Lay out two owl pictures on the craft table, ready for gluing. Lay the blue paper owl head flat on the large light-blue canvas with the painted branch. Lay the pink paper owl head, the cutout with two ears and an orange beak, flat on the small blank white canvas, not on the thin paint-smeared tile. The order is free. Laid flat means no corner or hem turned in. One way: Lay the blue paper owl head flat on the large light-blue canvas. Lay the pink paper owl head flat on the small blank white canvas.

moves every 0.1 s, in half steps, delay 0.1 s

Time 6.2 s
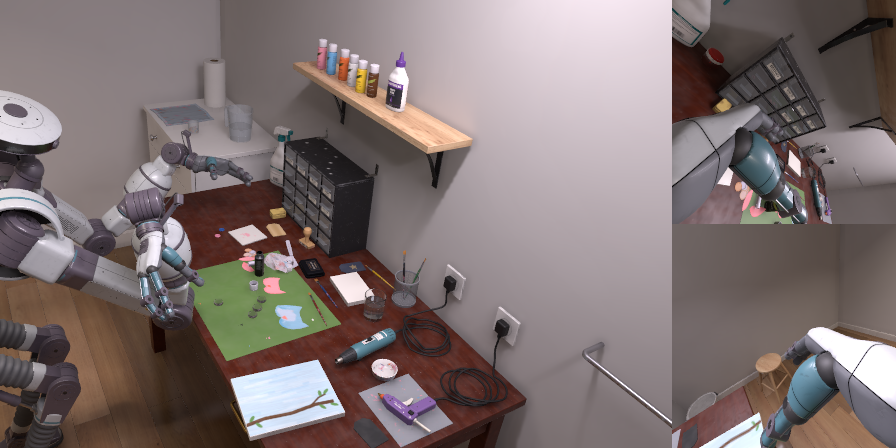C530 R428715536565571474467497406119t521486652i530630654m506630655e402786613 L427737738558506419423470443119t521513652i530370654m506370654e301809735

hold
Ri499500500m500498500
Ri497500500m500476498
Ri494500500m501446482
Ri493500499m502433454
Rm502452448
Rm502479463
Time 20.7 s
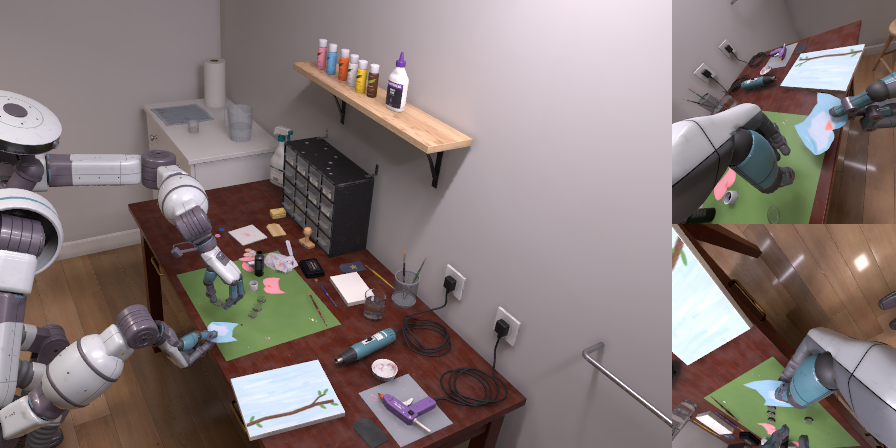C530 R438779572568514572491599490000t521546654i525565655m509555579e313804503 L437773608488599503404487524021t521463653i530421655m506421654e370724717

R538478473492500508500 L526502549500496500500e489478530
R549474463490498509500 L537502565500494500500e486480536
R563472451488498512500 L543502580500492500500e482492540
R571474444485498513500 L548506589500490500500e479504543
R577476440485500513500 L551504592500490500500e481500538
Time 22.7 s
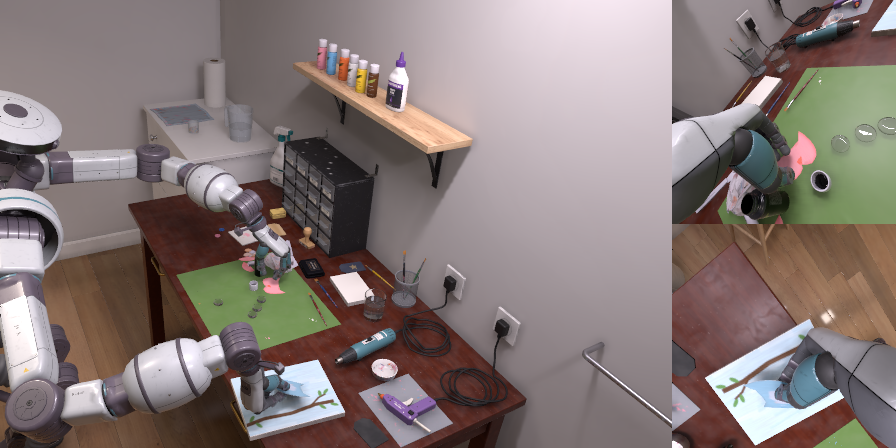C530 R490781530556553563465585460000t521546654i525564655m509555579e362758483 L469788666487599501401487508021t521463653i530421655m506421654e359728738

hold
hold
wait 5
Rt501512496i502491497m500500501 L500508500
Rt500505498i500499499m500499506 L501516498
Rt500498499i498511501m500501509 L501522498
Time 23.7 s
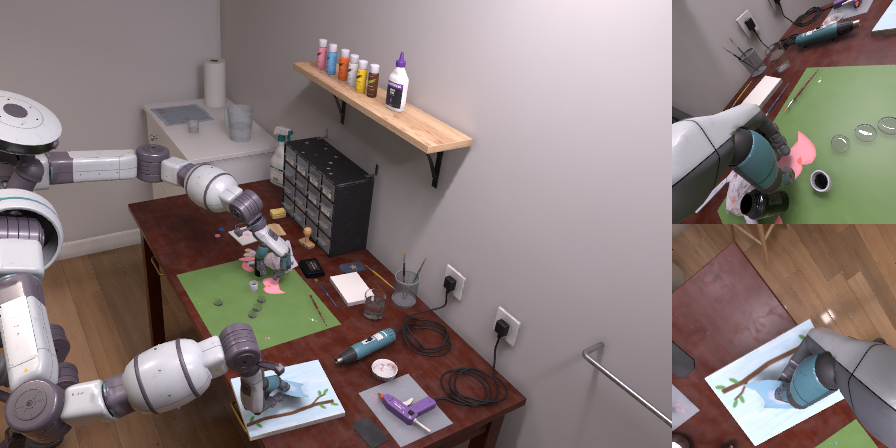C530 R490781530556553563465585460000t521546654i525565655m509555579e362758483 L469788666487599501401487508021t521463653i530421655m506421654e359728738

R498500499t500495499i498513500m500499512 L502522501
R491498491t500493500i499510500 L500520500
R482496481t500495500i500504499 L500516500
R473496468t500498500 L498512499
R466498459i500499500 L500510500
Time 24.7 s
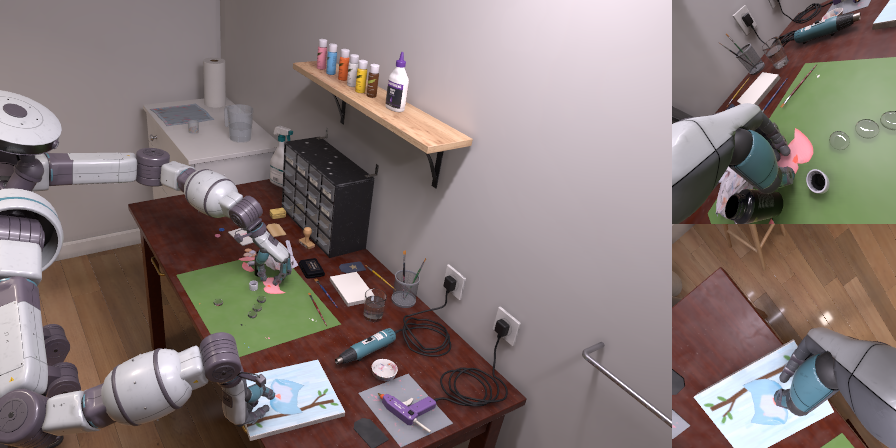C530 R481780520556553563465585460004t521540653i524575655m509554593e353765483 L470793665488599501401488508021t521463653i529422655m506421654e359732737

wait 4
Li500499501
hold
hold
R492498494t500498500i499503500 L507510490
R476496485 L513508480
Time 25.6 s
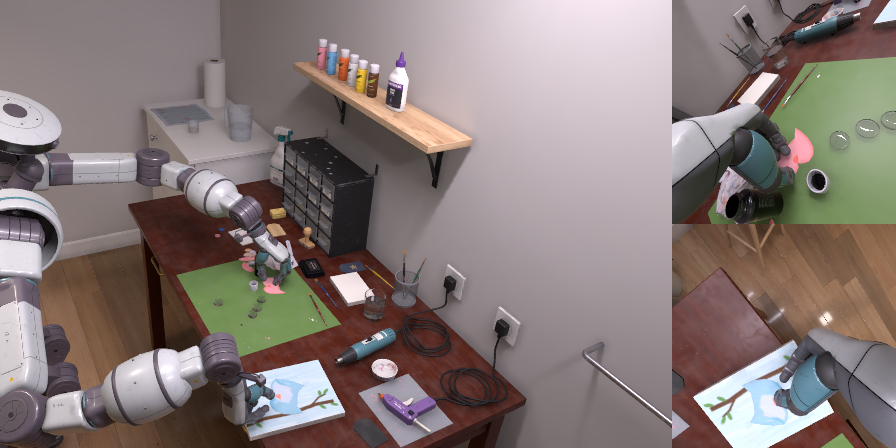C530 R481780520556553563465585460004t521540653i524576655m509554593e353765482 L470793666488599501401488508020t521463653i530422655m506421654e359732737

R456494476i500502500 L523508462i500496501e524496460
R440492473 L533506451e530494448
R423494490504502495500 L540506439i501493502e536496433
R416502517509502491500 L542506429i501492502e539500421
R419510550514504489500 L540506424i501491502m500499501e536500418
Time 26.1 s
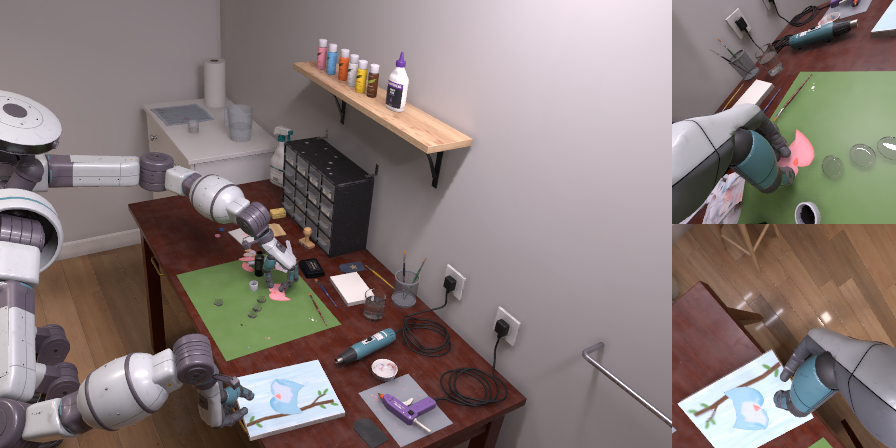C530 R466778516558551563466586462007t521538653i524578655m509554593e343772483 L477794655487599501401487508018t522463653i530426654m506422654e365731727

R429516571514504489500 L537506420i501490502e533500416
R435520583515504487500 L534506419e530500417
R435520583515504487500 L529508414i501491502e526500415
R435518583516506488500 L523508414e520500421
R435518583516506488500 L513508412e518500425
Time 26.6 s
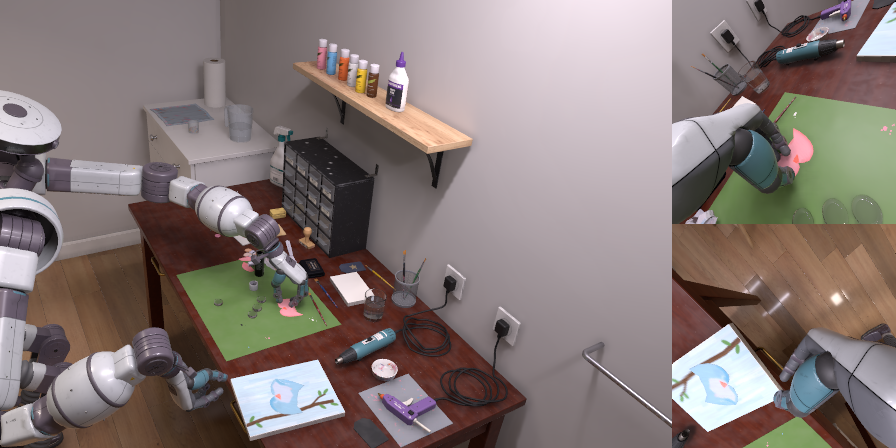C530 R448782535567536565475593473007t521538653i524578655m509554593e323791491 L486793635487599501401487507020t522463653i530422654m506421655e373730706

R437520584515504487500 L497508413
R438520582515504487500 L482508413
R438522582515504487500 L467510417500502500500
R443526580515504487500 L453512423
R464540567511502490500 L440512432i501498501e500502500
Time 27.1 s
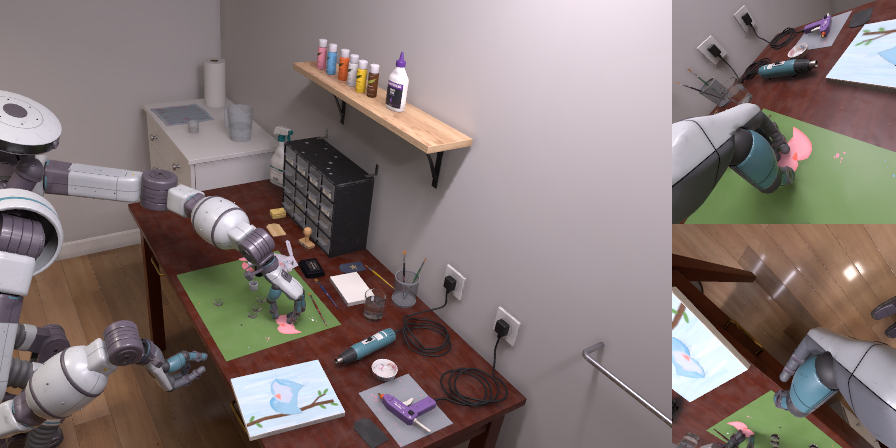C530 R430787558574518565487598488007t521538653i524578655m509554593e299810510 L481793614488599501401488507024t522463653i530415656m506421655e375731692

R488552552507502494500 L434514436i501501501e497500507
R512552536 L433516440i501504500e498504504
R528540526 L430516441500504504500i501507499e500506500
R530524516 L428518440i501510498
R524510511 L426518439i501511498
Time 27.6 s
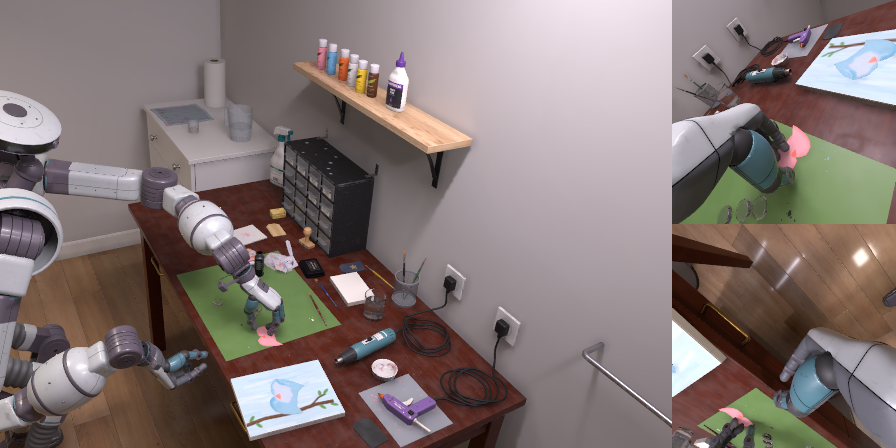C530 R432796568575514565490599491007t521538653i524578655m509554593e295815519 L467793601490599501401490508025t521463653i530412656m506421655e375730694

R513502506 L426518441i501512498
L426516441i501512498e502506486
R503502499 L425516443i500511498e503502484
L426516445e501506483
L430514451i500506498e501508483
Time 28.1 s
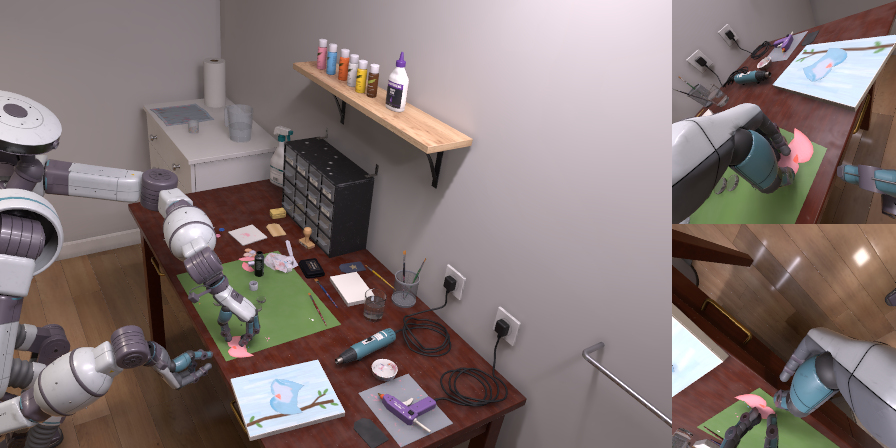C530 R435797569575514565490599491007t521538653i524578655m509554593e298816519 L449793588490599501401490508020t521463653i530423655m506421655e375731693

L435514458e502506486
L446514465i500502499m500501500
L454512471i500496501
L462512477i500494501m501503500
L471512483i500495501e497526492
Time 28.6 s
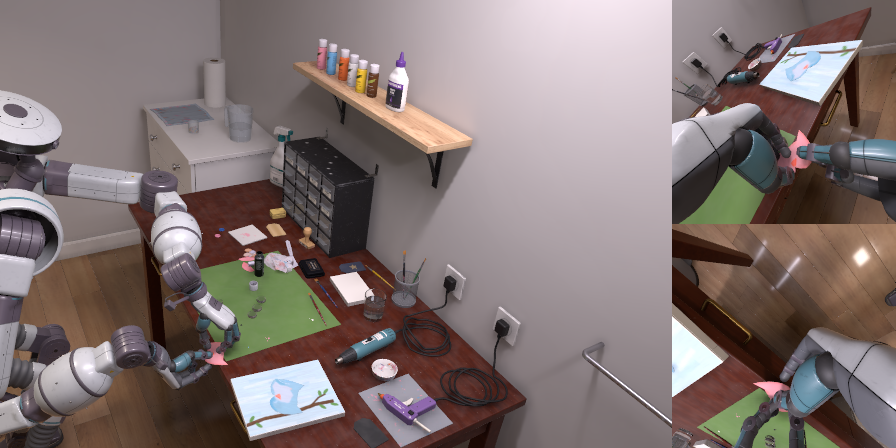C530 R435797569575514565490599491007t521538653i524578655m509554593e298816519 L436793579489599501401489509020t522463653i530424654m505420654e376731690

L481512487i500497501e496526494
L492512494m500502500
Li500497501
Li500497501
Li500496501
Li500496502m500500501
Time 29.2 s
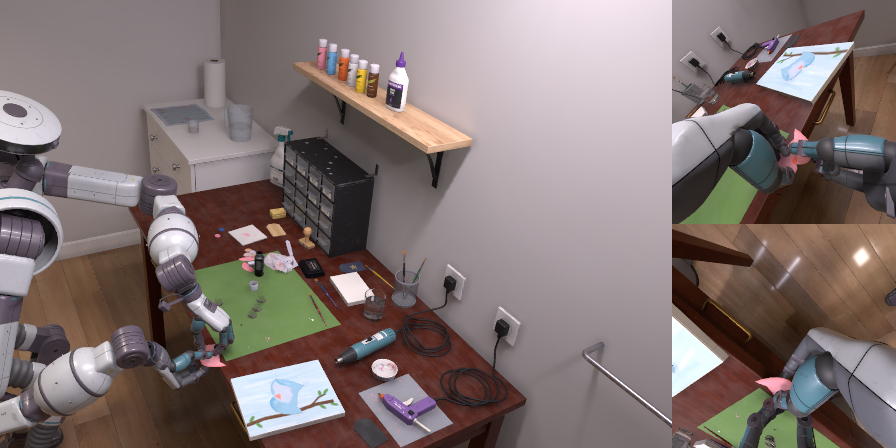C530 R434797569575514565490599491007t521538653i524578655m509554593e298815519 L434793578488599501401488509019t522463653i529424654m506423655e375734690

Li501495502
R501502498
Lm500499500
Li501494502
hold
Li500493502m500499500
Rt500503500i500496500 Lm500499500
Rt500505500i500495500 Li500493502
Ri500495500 Li501492502
Rt500504500i501494500
Rt500504500i501495500
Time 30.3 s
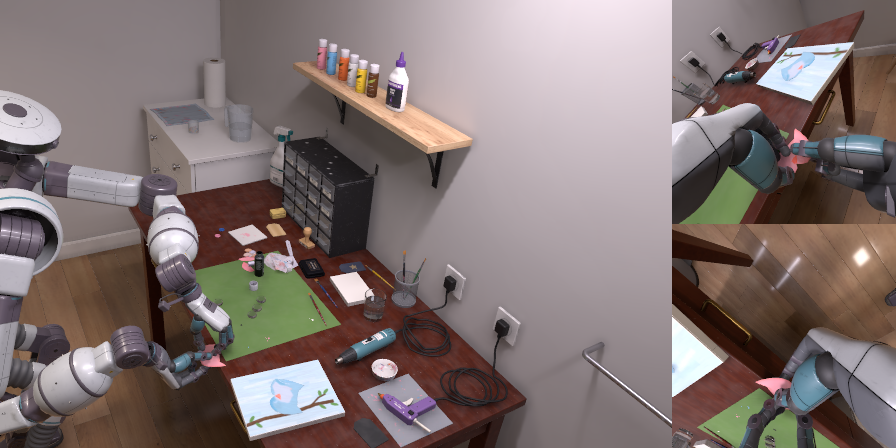C530 R434797569575514565490599491000t521543653i524573655m509554593e298815519 L433793578488599500401488509020t522463653i530423654m506421655e375734690

Ri501494500 Li501491502
Rt500504500i501495500
Rt500504500i500496500
Rt500504500i501495499 Li501490502
Rt500505500i501494498
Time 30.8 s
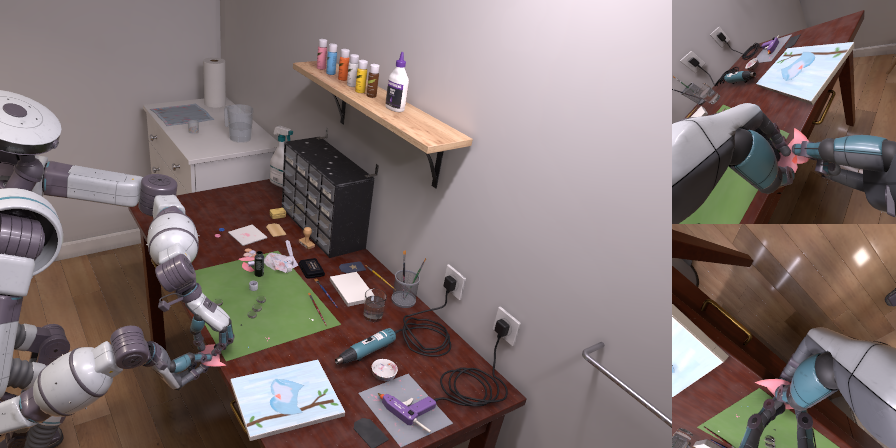C530 R434797569575514565490599491000t522547653i525567656m509554593e298815519 L433793578488599501401488509020t522463653i530423655m506421655e375734690

Rt500506500i500497499 L500506500
Rt500505498i500494498 L499490502
Rt501511497i502489497m500500497 L502472514i500491501
Rt501514495i502486495m500499496 L504456535i500498500
R497490501 L505448557i499506499
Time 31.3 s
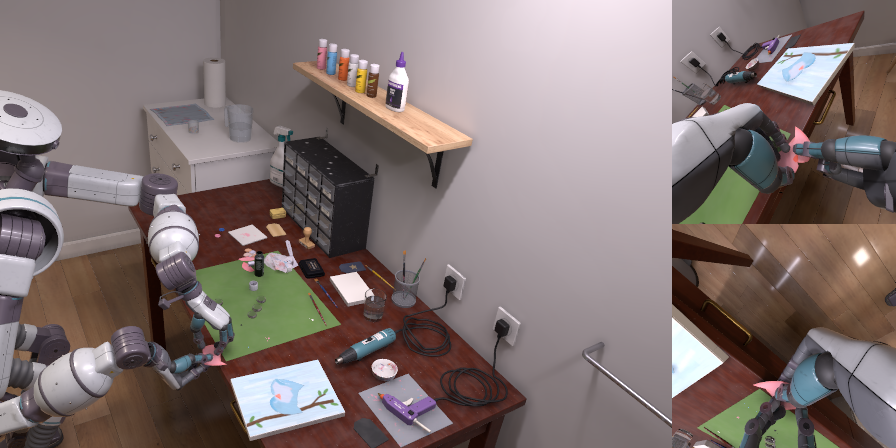C530 R435797569575514565490599491000t521546654i525564655m509554592e298815519 L434791579488599501401488509025t522463653i531414656m506421655e375733691

R499476502m500500496 L509450574i499508499e491470564
R504458502m500500496 L512456577
R507442503m500500496 L512462573i500503499
R512434507m500500496 L507468562
R521440512m500500496 L506472551
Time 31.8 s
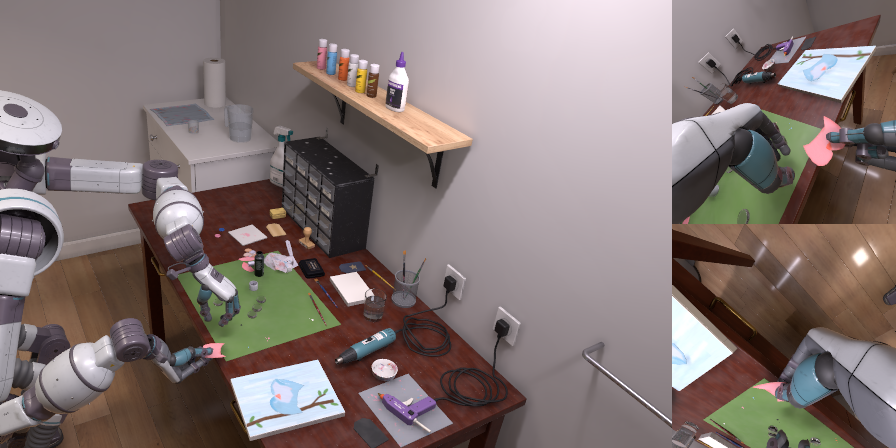C530 R435789569575514564490599491000t521547654i525565655m509553585e303814516 L436779597488599501401488509021t521463653i530421655m506421655e373727706

R525456513m500500496 L506480540e492480529
R521472512m500501497 L506486527e495470522
R515484506 L502490516e498470514
Rm500502498
R502498501
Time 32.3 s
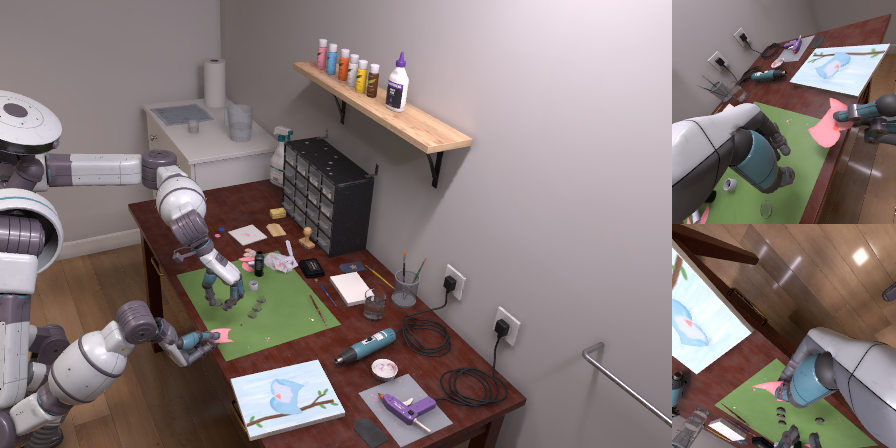C530 R440778572575514565489599491000t521547654i525565655m509555580e317812513 L437773606488599501401488509021t521463653i530422654m506421655e371721714

hold
L502500501
hold
R501500503 L502500501t500502500i500498500m500498500
R511496509499498502500e517490490 L507500510t500506500i500494500m500494500
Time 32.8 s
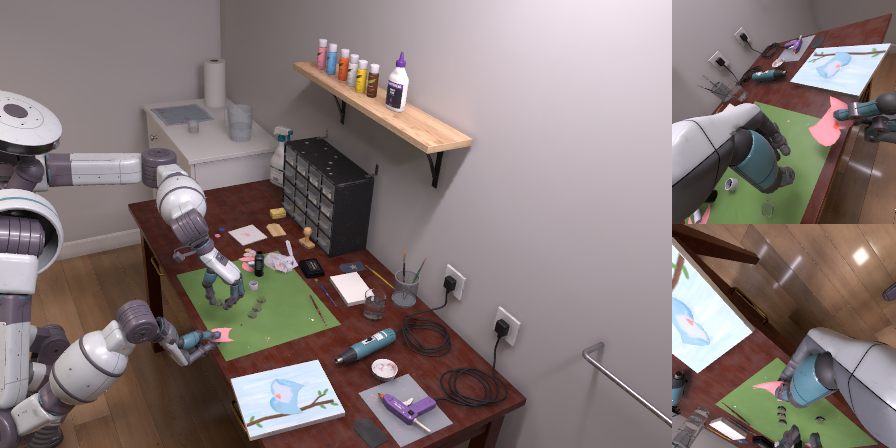C530 R440778572575514565490599491000t521547654i525565655m509556579e317812513 L437773606487599501401487509021t521463653i530421654m506421655e371721714

R524490519497498503500 L517498521t500509500i500491500m500491500
R542484534496496505500 L531494538498500499500t500511500i500489500m500490500
R553482548494496504500e600488507 L540494553495502498500t500511500i500489500m500489500
R566482558493496506500e618502539 L542492569490506493500t500511500i500489500m500489500
R571484562493496506500e623506563 L538490578488510488500t500511500i500489500m500489500
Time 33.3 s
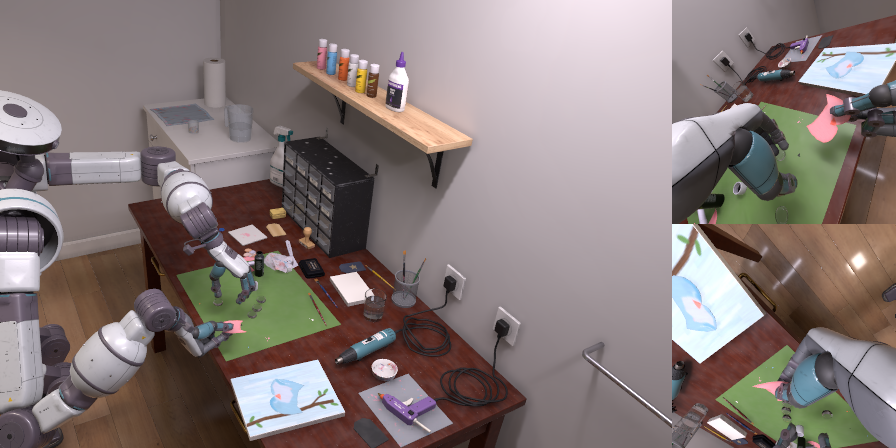C530 R449775580573518566487598487000t521547654i525565655m509556579e331809511 L444772615489599499401489510048t521476653i530407654m506407655e369721718

R578484567492494508500e622502569 L531488588487512485500t500512500i500489500m500489500
R579488568492494508500e620492566 L522488595484512486500t500512500i500489500m500489500
R580492571492494508500e611482560 L508492602482510486500t500512500i500489500m500489500
R582496571490494507500e602474552 L496494603482510486500t500511500i500489500m500489500
R582498571490494507500 L482492601484512486500t500511500i500489500m500489500
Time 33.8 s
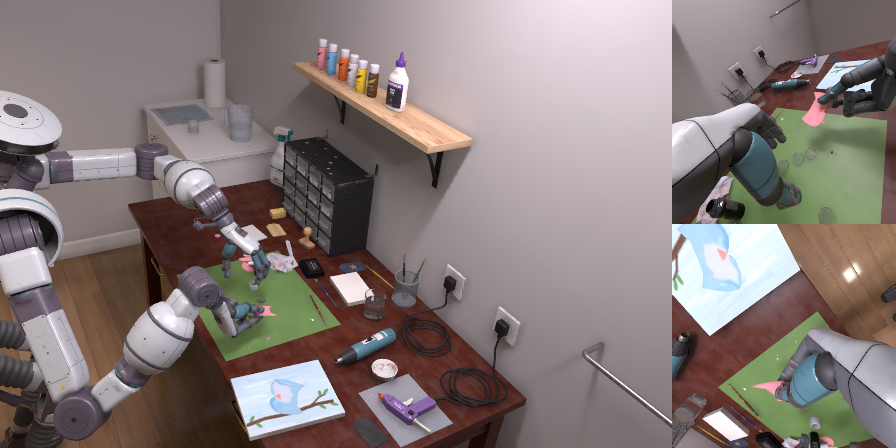C530 R470773597567527569481596480000t521547654i525565655m509556579e362808527 L450769638501599487402503521084t521494653i530390655m506390655e357727740

R581498569492496508500 L470494598484512486500t500511500i500489500m500489500
R581500569492496508500 L461496594484512486500t500511500i500490500m500489500e406532590
R580500571493494506500 L456498590484512486500t500511499i500490499m500489500e402530583
R580500571493494506500 L453498582483510488500e404526573
R581500569493496506500 L453500571485508489500
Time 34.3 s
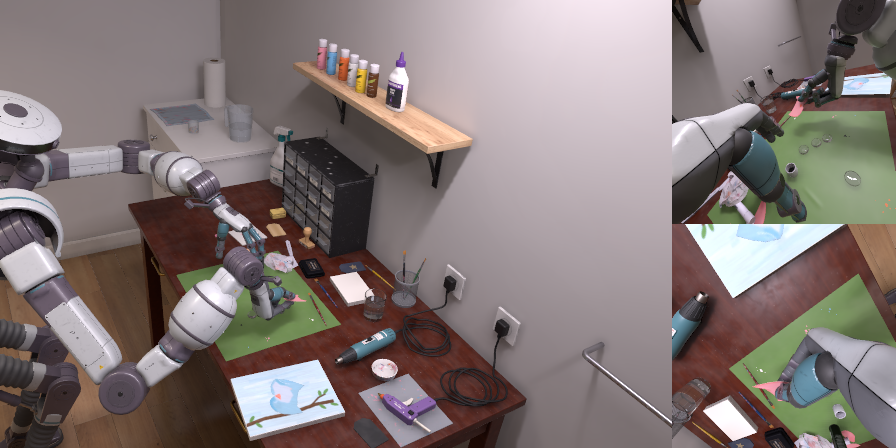C530 R491772615562537570477593472000t521547654i525565655m509556579e386798540 L442768662511596473406520529119t521511652i530372654m506372655e335736764

R583498569492496508500 L461500559489508491500
R582500571490494507500 L466500546490508493500
R582500571491494505500 L475502533493506497500
R582502571493496506500 L483500523495504498500
R583502569493496506500e557436580 L492500514
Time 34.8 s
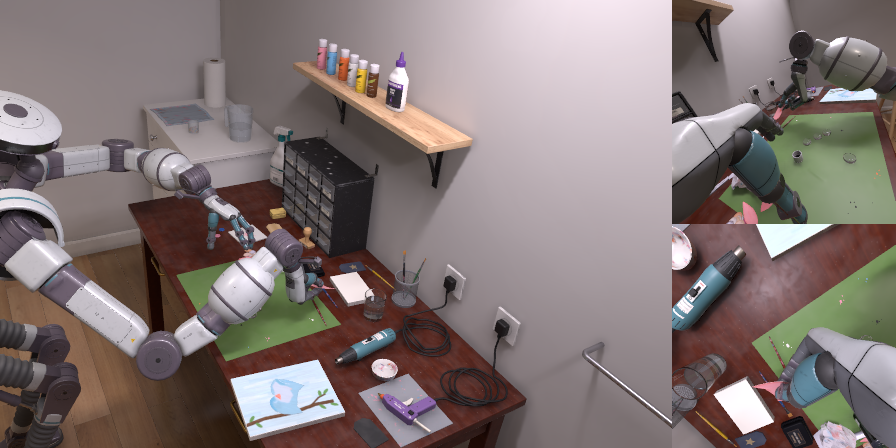C530 R513772634555546570472589463000t521547654i525565655m509556579e405785559 L433767674516592464410529533119t521513652i530370654m506370655e316741776

R582506571493496506500e552432580
R576510566494496504500e543438576 L500502500
R569518561e533448574
R560526553e523460563 L500500500
R550532544
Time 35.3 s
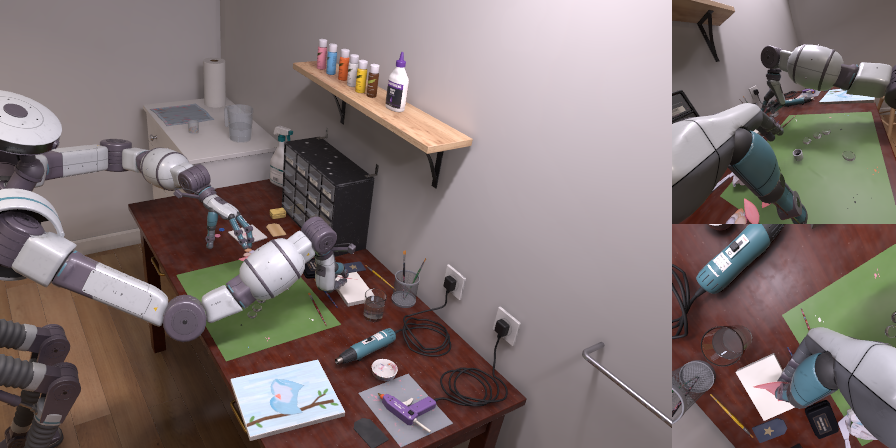C530 R533774650550552570470586458000t521547654i525564655m509556579e418768579 L433768675516591463410529533119t521513652i530370654m506370655e314742777

R536536533
R526534525
R516532518500502500500
R511526509
R505516504
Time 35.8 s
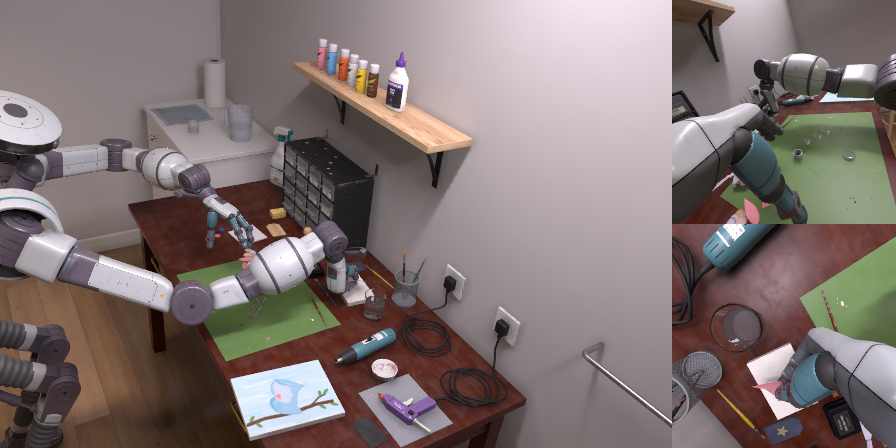C530 R541782657550552569469586458000t521547654i525564655m509556579e421762590 L433768675516591463410529533119t521513652i530370654m506370655e314742777

hold
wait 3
Rt501514496
Rt501510497i502491497m500500502
Rt500502498i500501499m500500507
Rt500495499i498511501m500497510
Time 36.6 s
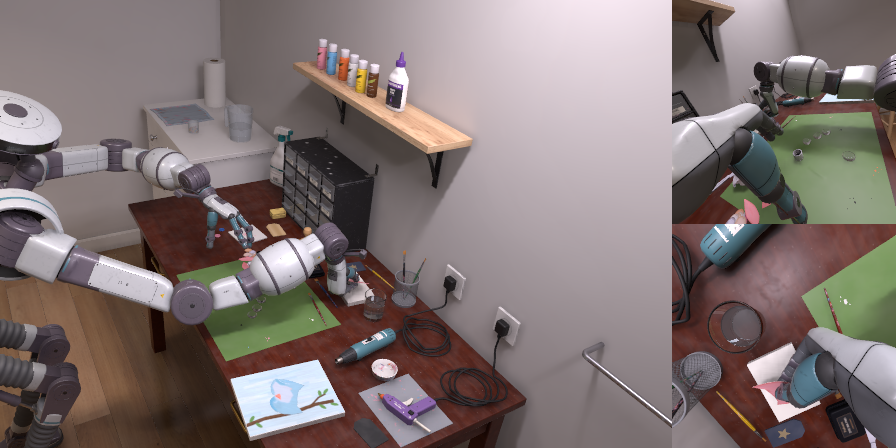C530 R541783658551552569470586458000t521547654i525565655m509556579e420763590 L433768675516591463410529533119t521513652i530370654m506370655e314742777

Rt500494499i498511500m500499510
Rt501493500i499510500m500500507
Rt500497500i499504499m500500503
Ri500501500m500500502
hold
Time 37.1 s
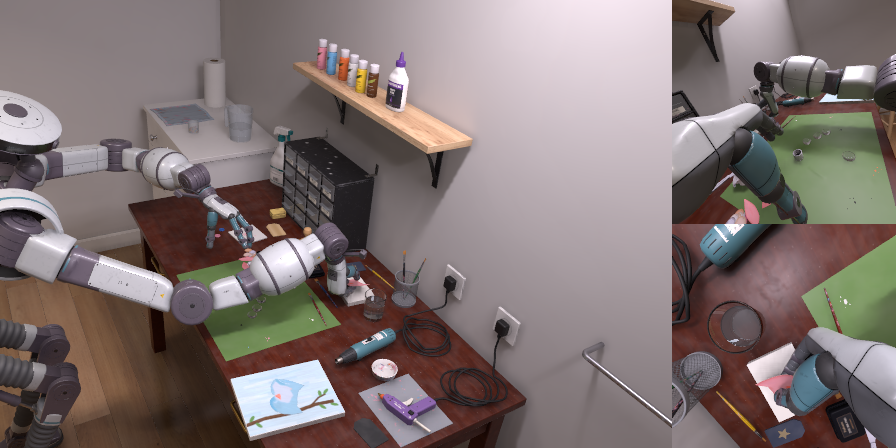C530 R541783658551552569470586458004t522540653i524576655m509554592e420763590 L433768675516591463410529533119t521513652i530370654m506370655e314742777

hold
hold
R494498493
R487498481
R475496463
R464494449t500499500i500501500
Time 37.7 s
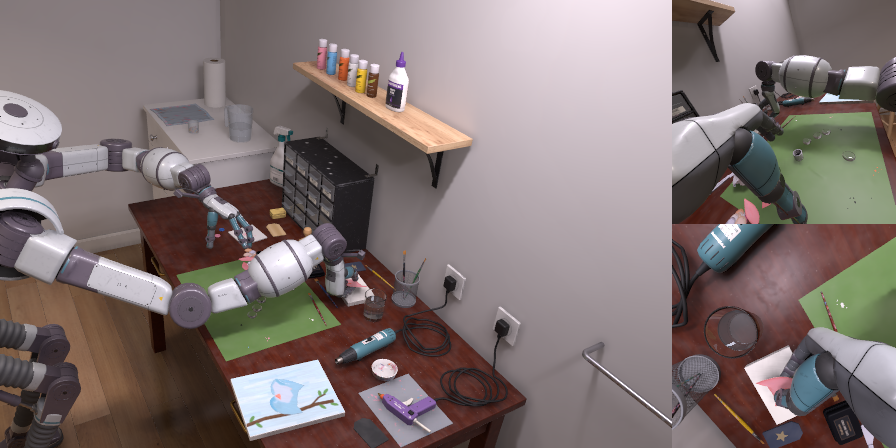C530 R539783655551552569469586458004t521540653i524576655m509554592e420764588 L433768675516591463410529533119t521513652i530370654m506370655e314742777

R452482440t500495500i499504500
R446468439t500492501i499508500e481532428
R444450443t500489500i498510499
R444440449t500489500i498511500
R448438455t500488500i498511500
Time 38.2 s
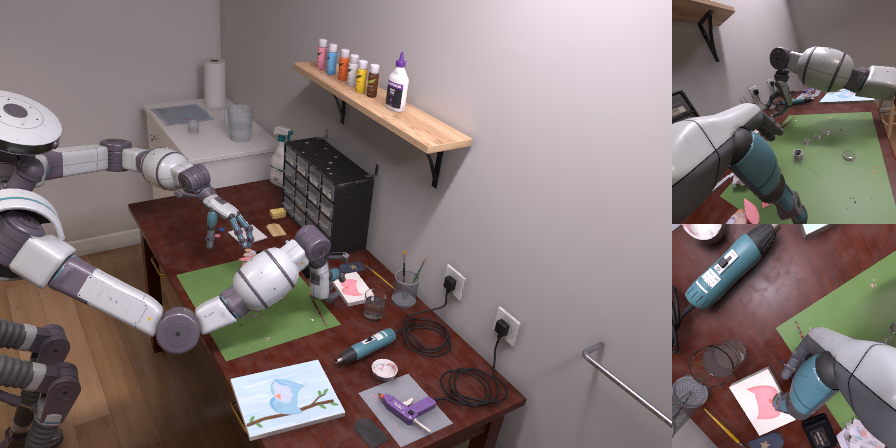C530 R524774639552551569470586458020t521530653i522587655m509554593e414774570 L433767675516591463410529533119t521513652i530370654m506370655e314742777

R452444459t500489500i499511500
R460454467t500488500i499511500
R468462473t500489500i500511500
R478470481t500488500i500511500
R484478486t500489500i500511500
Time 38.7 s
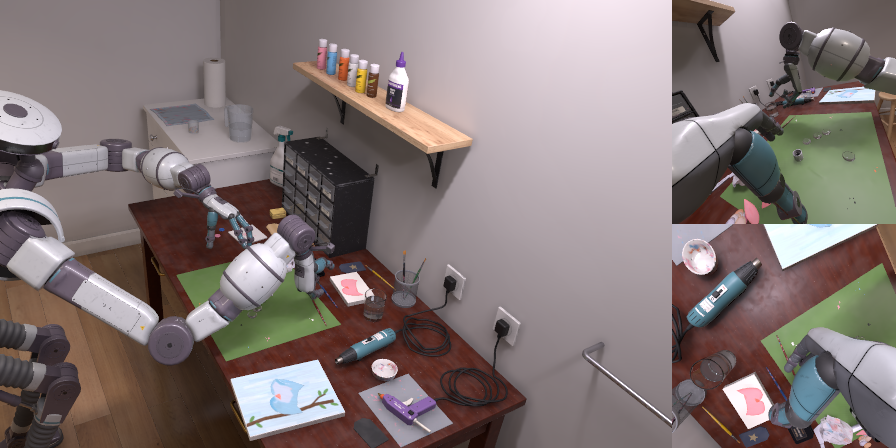C530 R515763631551551569470586458044t521514653i521602655m509554593e413775564 L433768675516591463410529533119t521513652i530370654m506370655e314742777

R492490492t500488500i500511500
Rt500489500i500511500
R500500500t500489500i500511500
Rt500489499i500510499
Rt501489499i501509498
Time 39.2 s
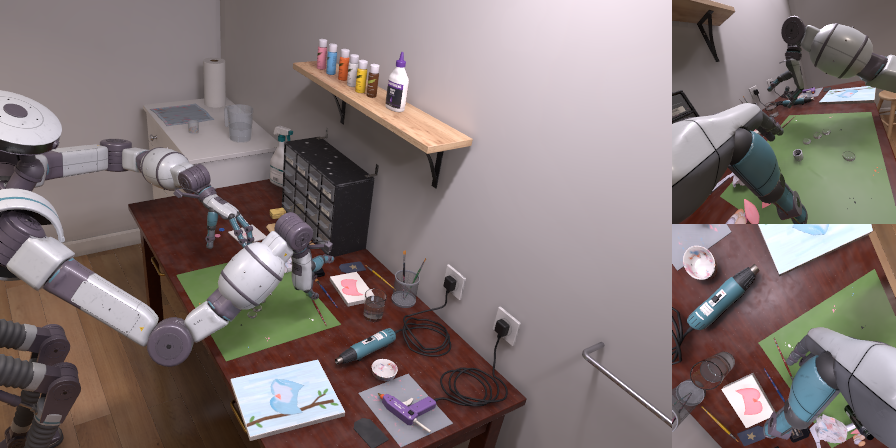C530 R513761630551552569470586458072t521496653i521622655m509554593e413775562 L433768675516591463410529533119t521513652i530370654m506370655e314742777

Rt501492499i501506498
hold
hold
R500498500
hold
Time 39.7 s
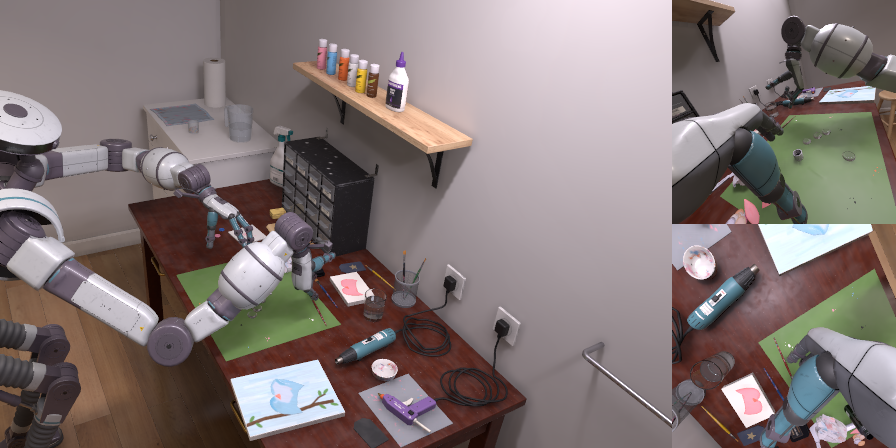C530 R513761630551552569470586458082t522487652i522625654m509554593e413775562 L433768675516591463410529533119t521513652i530370654m506370655e314742777

hold
hold
hold
hold
hold
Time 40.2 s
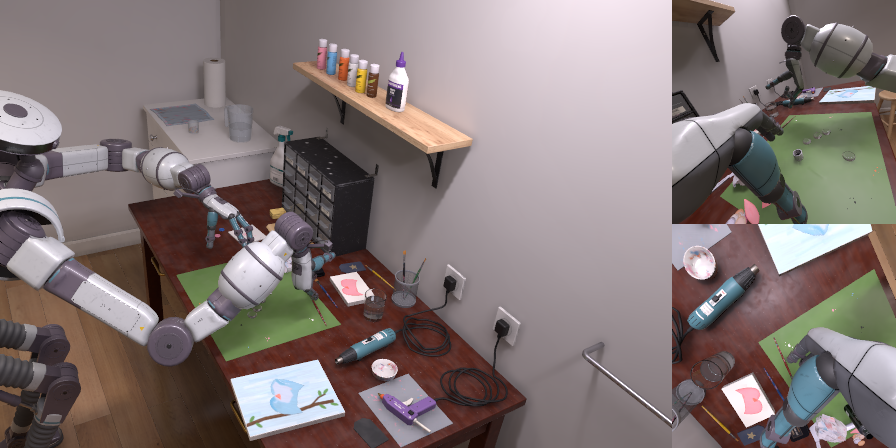C530 R513761630551552569470586458083t522486652i522625654m509554593e413775562 L433768675516591463410529533119t521513652i530370654m506370655e314742777

hold
hold
hold
hold
hold
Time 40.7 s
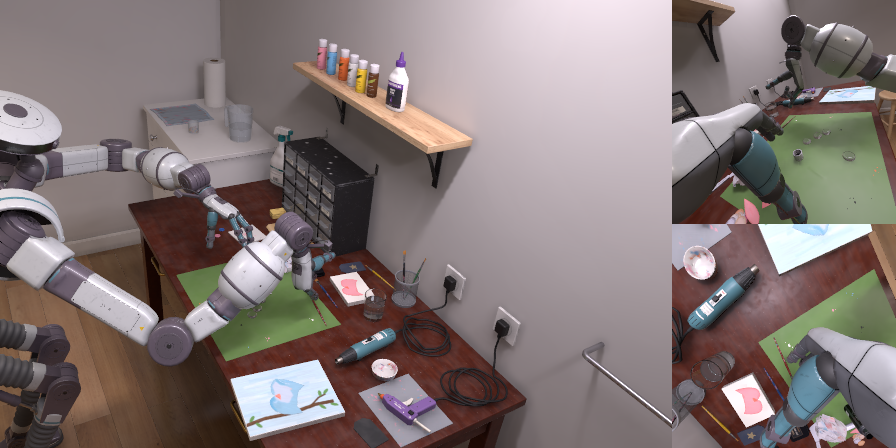C530 R513761630551552569470586458083t522486652i522625654m509554593e413775562 L433768675516591463410529533119t521513652i530370654m506370655e314742777

done
